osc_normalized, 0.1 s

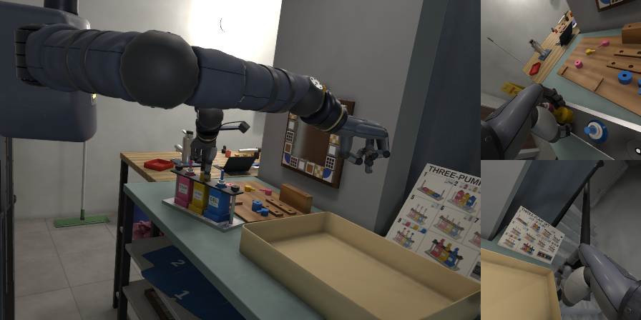R 688 -332 296, 43 1 -90, 90 -1 43, 0, tips 21 44 80, 18 47 124, 6 44 75, -10 40 66, -22 39 60. L 450 139 136, 0 0 -100, -13 -99 0, 40, tips 15 -20 124, 23 -74 126, 6 -74 125, -10 -41 65, -21 -39 59. Base. Camera 211 -1005 456, 28 93 -22, 96 -26 12

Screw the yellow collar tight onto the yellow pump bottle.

[0.000, 0.000, 0.000, 0.000, 0.000, 0.000, 1.00, 0.000, 0.000, 0.000, 0.000, 0.000, 0.000, 0.000, 0.000, 0.000, 0.000, 0.000, 0.000, 0.000, 0.000, 0.000, 0.000, 0.000, 0.000, 0.000, 0.000, 0.000, 0.18, 0.000, 0.000, 0.000, 0.000, 0.000, 0.000, 0.000, 0.000, 0.000, 0.000, 0.000, 0.000, 0.000, 0.000, 0.000, 0.000, 0.000, 0.000]
